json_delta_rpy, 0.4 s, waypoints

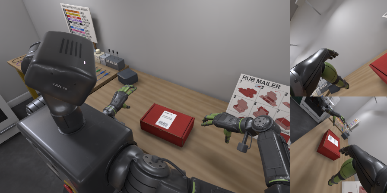R 463 -271 162, 20 23 -95, 10 96 26, 96, tips 15 -12 123, 21 106 124, 4 106 125, -13 107 122, -27 102 104. L 445 195 161, 86 8 -50, -51 5 -86, 96, tips 15 12 123, 21 -106 124, 4 -106 125, -13 -106 122, -28 -103 103. Base. Camera -102 -349 797, 60 49 -64, 59 -80 -6

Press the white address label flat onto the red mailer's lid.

{"done": true}
